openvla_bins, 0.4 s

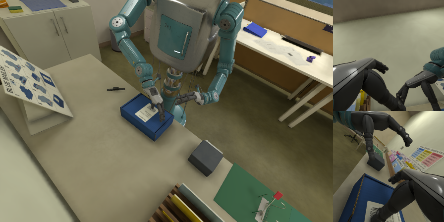R -48 8 800, -1 81 59, 50 52 -70, 96, tips 15 -11 123, 21 104 125, 4 107 125. L 56 -46 741, -95 30 -4, 0 14 99, 96, tips 15 12 123, 21 -106 124, 4 -106 126. Base. Camera 728, 15 -62 -77

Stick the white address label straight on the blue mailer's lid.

100 84 116 128 128 128 255 127 127 128 128 128 128 128 128 128 128 128 128 128 128 128 255 128 128 128 128 128 128 128 128 128 128 128 128
